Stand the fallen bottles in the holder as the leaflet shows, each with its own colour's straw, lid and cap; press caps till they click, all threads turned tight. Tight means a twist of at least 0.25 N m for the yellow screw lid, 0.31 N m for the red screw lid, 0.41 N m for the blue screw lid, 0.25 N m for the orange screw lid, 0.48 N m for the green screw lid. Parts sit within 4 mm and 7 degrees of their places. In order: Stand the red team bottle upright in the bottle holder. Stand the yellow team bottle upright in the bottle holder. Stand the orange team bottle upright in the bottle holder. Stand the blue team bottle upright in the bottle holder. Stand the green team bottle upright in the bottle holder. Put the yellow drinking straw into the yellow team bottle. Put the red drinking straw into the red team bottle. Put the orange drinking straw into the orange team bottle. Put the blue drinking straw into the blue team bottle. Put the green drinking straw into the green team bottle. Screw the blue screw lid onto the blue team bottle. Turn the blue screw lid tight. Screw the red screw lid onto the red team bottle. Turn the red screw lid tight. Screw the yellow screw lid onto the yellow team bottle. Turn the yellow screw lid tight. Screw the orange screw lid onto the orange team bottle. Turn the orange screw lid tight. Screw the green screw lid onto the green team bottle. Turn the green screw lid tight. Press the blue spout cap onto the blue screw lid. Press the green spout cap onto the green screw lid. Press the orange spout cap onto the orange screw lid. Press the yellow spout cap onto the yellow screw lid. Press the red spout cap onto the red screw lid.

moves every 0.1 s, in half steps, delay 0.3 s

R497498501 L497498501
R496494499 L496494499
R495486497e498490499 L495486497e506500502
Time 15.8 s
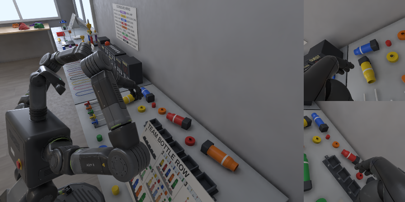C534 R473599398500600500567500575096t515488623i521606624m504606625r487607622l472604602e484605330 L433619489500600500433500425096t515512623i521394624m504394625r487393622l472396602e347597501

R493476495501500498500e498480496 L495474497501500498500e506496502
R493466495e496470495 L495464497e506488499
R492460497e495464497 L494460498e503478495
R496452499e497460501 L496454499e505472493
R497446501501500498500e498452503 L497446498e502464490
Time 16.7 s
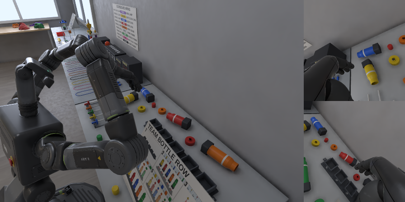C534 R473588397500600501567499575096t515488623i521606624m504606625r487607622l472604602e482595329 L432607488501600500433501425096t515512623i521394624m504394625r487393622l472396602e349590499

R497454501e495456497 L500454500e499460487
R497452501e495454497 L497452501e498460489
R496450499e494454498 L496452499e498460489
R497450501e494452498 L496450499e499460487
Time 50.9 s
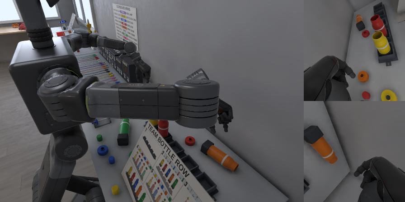C534 R571625377509572431582534546044t515507624i515587625m506544574r490540566l478540559e524554327 L487628498498600498418499557034t515487624i515420626m506457574r490459566l479461560e394567524

R572592489522488496500
R558584490520490497500
R541572495518492496500
R524556497515496497500
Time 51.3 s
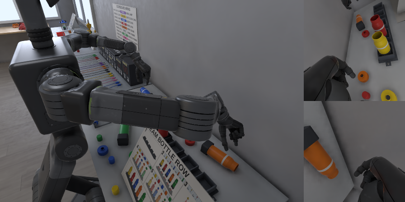C534 R587646375515579441578527556044t515507624i515587625m506544574r490540566l478540559e525565328 L487628498498600498418499557034t515487624i515420626m506457574r490459566l479461560e394567524

R511530497510498499500
hold
R500496500
hold
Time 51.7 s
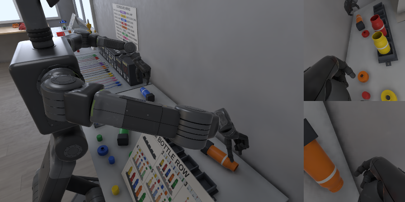C534 R594660375518584450576521562044t515507624i515587625m506544574r490540566l478540559e524574331 L487628498498600498418499557034t515487624i515420626m506457574r490459566l479461560e394567524

R500496500
hold
L499498497
R498494499 L500498496
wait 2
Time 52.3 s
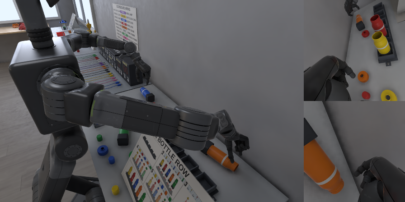C534 R595661375518585451576520562044t515507624i515587625m506544574r490540566l478540559e524575330 L487628498498600498418499557034t515487624i515420626m506457574r490459566l479461560e394567524

R499498497
hold
R499500497t500502500i500497500
R499518497t500505500i500494500
R497542496t500505500
R497558496t500505500i500495500
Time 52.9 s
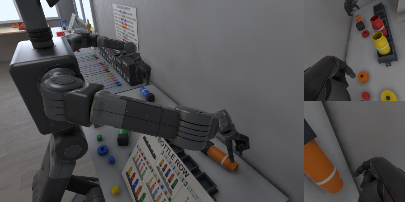C534 R595660375518585451576520562044t515507624i515587625m506544574r490540566l478540559e524575330 L487628497498600498418499557034t515487624i515420626m506457574r490459566l479461560e394567524

R496556498t500504500i500495500
R498546499t500504500i500495500
R498538499t500503500i500495500
R499524497t500504500i500496500
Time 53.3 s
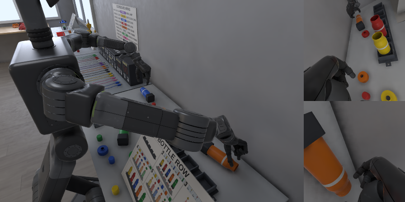C534 R595669374518585451576520562035t515512624i515580625m506544574r490540566l478540559e524579333 L487628497498600498418499557034t515487624i515420626m506457574r490459566l479461560e394567524

Rt500504500i500495500
R498500499t500504500i500496500
Rt500499500i500499500
Rt500504500i500496500
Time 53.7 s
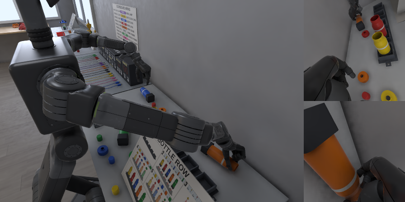C534 R595676374518585451576520562028t515517624i515575625m506544574r490540566l478540559e523584336 L487628497498600498418499557034t515487624i515420626m506457574r490459566l479461560e394567524

Rt501509499i501491499m500500497r500500497l500500498
Rt501513498i501488498l501500497
R498496499m500500497r500500497
R497480501504502500500t500515498i501486497m500500497r500500497l501501498
R494458503511504501500t501514498m500500497l501500498
R488428509517508502500m500500497r500500497l500500498
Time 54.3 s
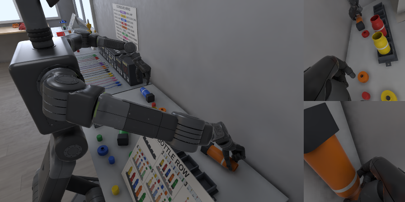C534 R595676374518585451576520562025t515519624i515572626m506544571r490540564l479540557e523584337 L487628497498600498418499557034t515487624i515420626m506457574r490459566l479461560e394567524

R482408517522510505500m500500497l500500498
R478400524526510507500m500500497r500501497l500500498
R471406528527512508500
R466414534527512508500t500514497m500500497r500501498l500501498
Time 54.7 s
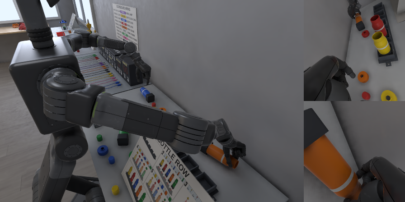C534 R594669375517588455577516561024t515519624i515572625m506544568r490540561l479540555e523580331 L487628497498600498418499557034t515487624i515420626m506457574r490459566l479461560e394567524

R463420539526512507500e497464471
R462432541526512507500
R461440543526512507500m500501499r500501499l500501499
R459450542527512508500
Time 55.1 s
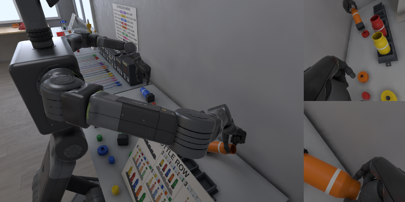C534 R588651382510595471581509557023t515520624i515571625m506544564r490541558l478540553e523571322 L487628497498600498418499557034t515487624i515420626m506457574r490459566l479461560e394567524

R462458541526512507500
R468470533521510507500t501512498r500502499 L498498499
R475478525518506505500
R484488512512504504500
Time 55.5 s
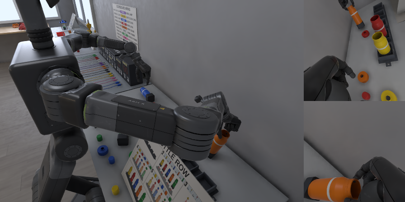C534 R581639391504599488585503552022t515521624i515571625m506545562r490541557l478542551e522567317 L487628497498600498418499557034t515487624i515420626m506457574r490459566l479461560e394567524

hold
hold
hold
hold
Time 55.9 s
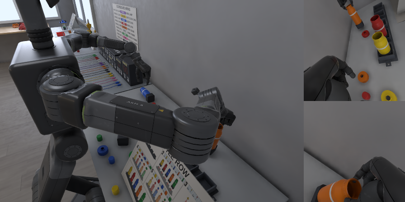C534 R576635397501600500588500547021t515521624i515570625m506545562r490543556l478542551e521566315 L487628497498600498418499557034t515487624i515420626m506457574r490459566l479461560e394567524

R498498499
hold
R496500498
hold
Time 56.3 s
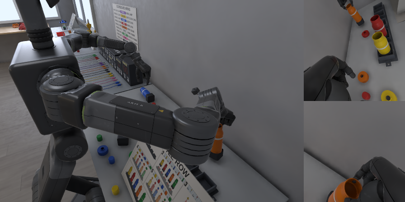C534 R576635397500600500588500547020t515522624i515569625m506545562r490543556l478542551e521566315 L487628497498600498418499557034t515487624i515420626m506457574r490459566l479461560e394567524

hold
R498496499
hold
R496482498t501515497i502485496m500500501
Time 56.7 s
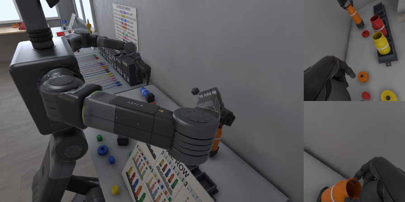C534 R575636397500600500588500547020t515522624i515569625m506545562r490543556l478542551e521567315 L487628497498600498418499557034t515487624i515420626m506457574r490459566l479461560e394567524

R493450496500502500500t502519495i503482494
R478424486500504500500t502522495i503479494
R447424467500510500500t502522494
R418446446500514500500m500500499
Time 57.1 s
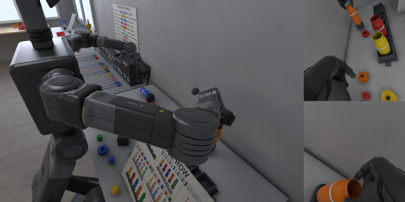C534 R575635397500600500588500547020t515522624i515568625m506545563r490543556l478542551e521566315 L487628497498600498418499557034t515487624i515420626m506457574r490459566l479461560e394567524

R398470436500518500500
R397490435500520500500e460496431
R400504437500520500500e461498438
R412518443500516500500e464500449
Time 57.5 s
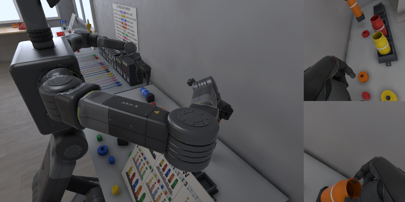C534 R567622391500600500591500542019t515523624i515568625m506545563r490543556l478542551e517561306 L487628497498600498418499557034t515487624i515420626m506457574r490459566l479461560e394567524

R433534457499512502500e474510468
R457536474499508502500
R479524489
R493508496
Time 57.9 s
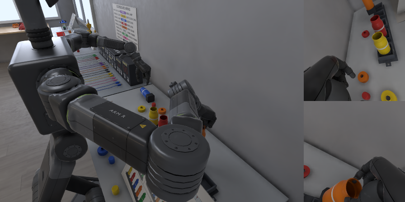C534 R548622379502600501595498530019t515523624i514569625m506545562r490543556l478542551e510561294 L487628497498600498418499557034t515487624i515420626m506457574r490459566l479461560e395567524

hold
hold
R497500501494498499500
R496504503490496497500
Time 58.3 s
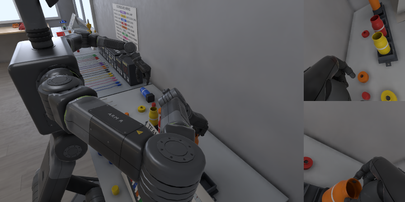C534 R542627376501600501596499527021t515522624i514570626m506545562r490543556l478542551e508563292 L487628497498600498418499557034t515487624i515420626m506457574r490459566l479461560e395567524

R496516503
R497530501496498498500
R498536499
R498532499
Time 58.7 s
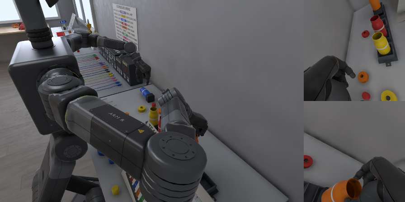C534 R542628376502600497596499528023t515520624i514571626m506545562r490543556l478542551e509563293 L487628497498600498418499557034t515487624i515420626m506457574r490459566l479461560e395567524

R498526499
R498520499
R498518499
R498514499
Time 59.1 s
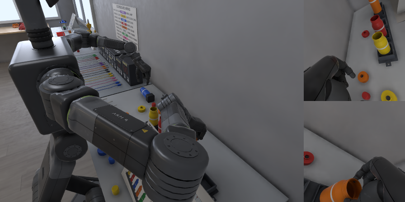C534 R542634376502600496596499529024t515520624i514572626m506545562r490543556l478542551e510565294 L487628497498600498418499557034t515487624i515420626m506457574r490459566l479461560e395567524

R498508499t500524494i504475492
hold
hold
Rt501513498i502487498
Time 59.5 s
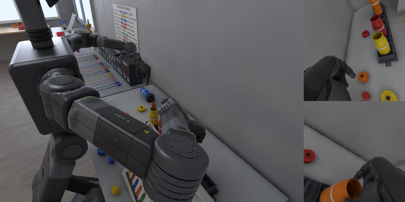C534 R542638376502600496596499529024t515520624i514572626m506545562r490543556l478542551e510567295 L487628497498600498418499557034t515487624i515420626m506457574r490459566l479461560e395567524

R498500499500498500500t501500500i500500501
Rt501500500i500501500
Rt500499500i500501500
Rt500499500i500502500
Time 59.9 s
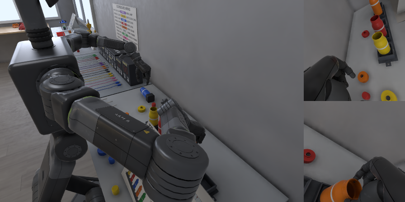C534 R542639376503600496596499529025t514519625i514572626m506545562r490543556l478542551e510567295 L487628497498600498418499557034t515487624i515420626m506457574r490459566l479461560e395567524

Rt500498500i500502500
Rt501495499i501505499m500499504r500498504l501498502
Rt501497500i501503499m500499506l500499503
Rt501500500m500500506r500498507l501498506
R500480500t500503500i500499500m500500506l500499504 L498506517502492501500t500505500i500495500
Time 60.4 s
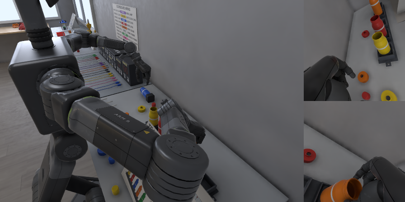C534 R542639376502600496595499530029t514516625i514575626m506545562r490543556l478542551e510567295 L487628497498600498418499557034t515487624i515420626m506457574r490459566l479461560e395567524

R500452500t500503500i500498500m500500506r500500504l500500502 L494522549501480503500t500506500i500493500
R498418499r500500502l500500502 L492536582502466505500
R498398499r500500502l501499502 L490544599502454508500
R498386499l501499503 L490550611503442511500e496500500
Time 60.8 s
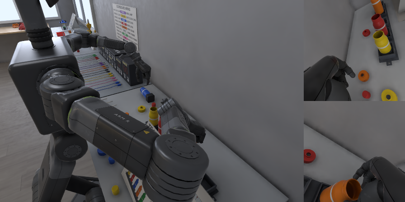C534 R542637376502600496595499530030t515516624i515577625m506544571r490541563l478539557e510567295 L487629499497600498416499555038t515490624i515417626m506457574r490459566l479461560e394567524

R498380499 L490554620502432513500e504500500
R498378499 L492554621504428514500e512500499
R498380499 L492556619505430512500
R498388499e500460504 L492556612505436512500
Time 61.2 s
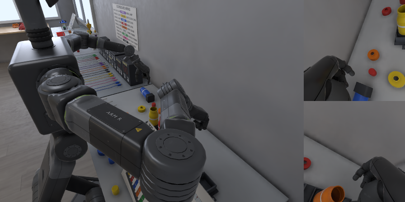C534 R542617376503600496595499530028t515517624i515576625m506544574r490541565l479539559e508561292 L486639519491600497403492524043t515493624i515413626m506457574r490459566l479461560e392568524

R498400499 L492556603504444509500
R500412500 L494554583504454509500
R500424500 L495558559503464506500
R498446499 L499546531504476505500
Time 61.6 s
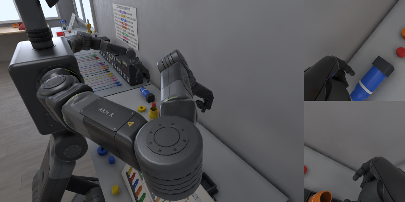C534 R542595376503600496595499530028t515517624i515576625m506544574r490541566l479539560e508554292 L484650542485599493404484479043t515493624i515413626m506457574r490459566l479461560e396570524

R499472497 L498524512
R497492496
hold
hold
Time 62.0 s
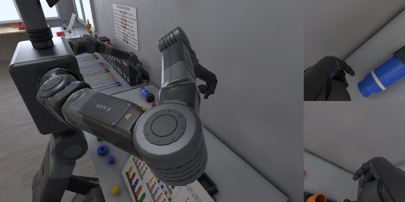C534 R542582377502600496595499530028t515517624i515576625m506544574r490541566l479539560e508549293 L483660553482598491411480458043t515493624i515413626m506457574r490459566l479461560e404575522

L501522498t500496500i500501500
L504546497t500494500i500504500
L502560496
L501550498t500496500i500504500
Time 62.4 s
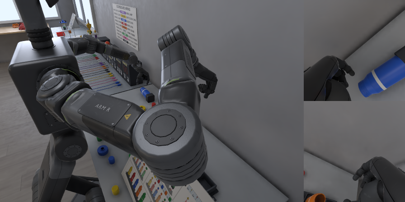C534 R542581376502600496595499530028t515517624i515576625m506544574r490541566l479539560e508549293 L483660553483598492412481458043t515493624i515413626m506457574r490459566l479461560e404575522

L498542499t500497500i500504500
L499534497t500497500i500504500
L498520499t500497500i500505500
Lt500497500i500505500
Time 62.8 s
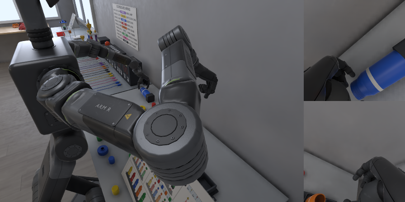C534 R542581376502600496595499530028t515517624i515576625m506544574r490541566l479539560e508549293 L484672553482598492412480458034t514487624i515418626m506457574r490459566l479461560e408581520

Lt500496500i500505500
Li500506500
Lt500496500i500506500
Lt501500500i500502500
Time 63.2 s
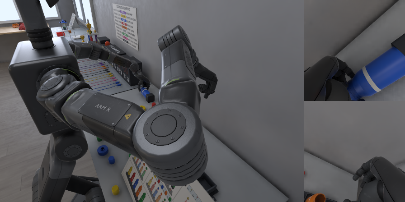C534 R542581376502600496595499530028t515517624i515576625m506544574r490541566l479539560e508549293 L484675553482598492411481458028t514483624i515424626m506457574r490459566l479461560e409584519

Lt501495500i501506499r500500499l500500499
L498494499t501490499i501510498m500500497r500500497l501500497
L500478496501498498500t501486498i502513497e492480507
L503456490502496496500m500500497r500500497l501499497e482464513
L506430481503494495500t501485497i502514497m500500497r500500497l501500497e473452517
L509416471504492493500i501514497m500500497l500500498e462448516
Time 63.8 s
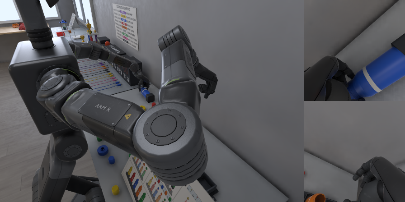C534 R542581376502600496595499530028t515517624i515576625m506544574r490541566l479539560e508549293 L484675553482598492411481458024t515481625i515428626m507457573r490459565l479461559e409584519

L514408462505490491500m500500497r500500497l500500498e463448514
L516416458505490491500
L520422454505490491500m500500497r500500497l500499498
L520432451504492493500
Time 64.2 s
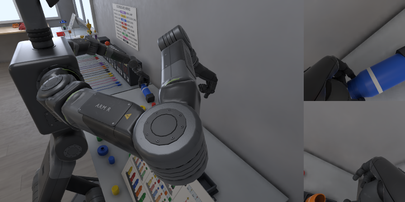C534 R542581376503600496595499530028t515517624i515576625m506544574r490541566l479539560e508549293 L485664550486599493413485454023t515481624i515428625m507457569r490459561l479461555e404575522

L521440448504492493500
L521446448504490493500t500487497m500499498r499499498l500499499
L521456448505490491500
L521462452505490491500
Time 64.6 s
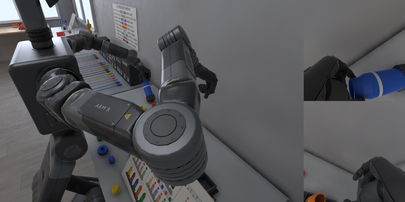C534 R542581376502600496595499530028t515517624i515576625m506544574r490541566l479539560e508549293 L489649541492600496415491448022t515480624i515428625m507457565r490459558l479460553e399569523

L517474461504492493500t501488498m500499499r500498499l500499499
L511482472
L503490486501498498500
hold
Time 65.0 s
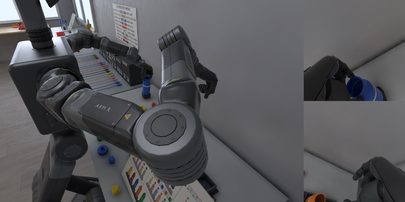C534 R542581376502600496595499530028t515517624i515576625m506544574r490541566l479539560e508549293 L494640532498600499418498442021t514479624i515429625m507456564r490459557l478459552e399567524

L498498499
hold
hold
L499458497500502500500t502482496i503517496e492478502
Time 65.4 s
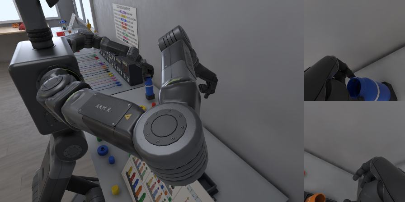C534 R542581376502600496595499530028t515517624i515576625m506544574r490541566l479539560e508549293 L495638528500600500420500440021t515478624i515430625m507455563r490457556l478458551e400567524

L502420492500506500500t501480495i503519495e489462503
L514398469500514500500t501478494i503521494
L524410443500520500500
L537430415500526500500
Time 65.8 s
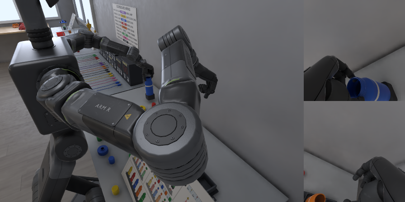C534 R542581376502600496595499530028t515517624i515576625m506544574r490541566l479539560e508549293 L495636528500600500420500441019t515478624i515431625m507455563r490457556l478458551e400566524

L544448399500528500500t503478494
L545462388499532502500
L540466388500532500500e553482490
L540468385498534499500e554480488
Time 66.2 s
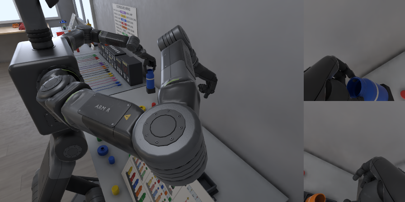C534 R542581376503600496595499530028t515517624i515576625m506544574r490541566l479539560e508549293 L500619519501600500413501451020t514478624i516430626m507455563r490457556l478458551e401560524

L537468386498536499500e559482484
L537470386500536500500e566486479
L535468385500536500500e568488475
L535468385498536499500e567488473
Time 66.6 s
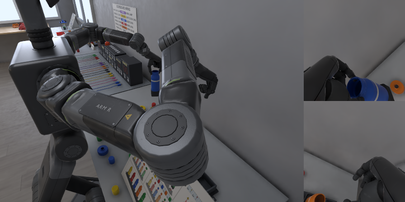C534 R542581376502600496595499530028t515517624i515576625m506544574r490541566l479539560e508549293 L508612497500600500404500471021t514479624i516430626m507455563r490457556l478458551e412556522

L537470386498538499500e570488467
L538472388498538499500e570486463
L538470388500536500500e570486458
L536468388500536500500e571486452
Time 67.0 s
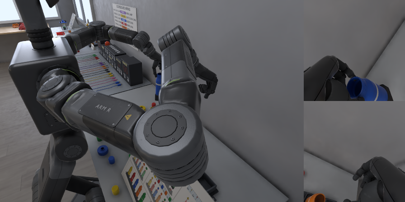C534 R542581376503600496595499530028t515517624i515576625m506544574r490541566l479539560e508549293 L515607474500600500400500495023t514480624i515428626m507455563r490457556l478458551e425554517

L535468385499536497500e573488446
L534472387499536497500e571490441
L535476385498534499500e568494437
L533484384498534499500e567500432
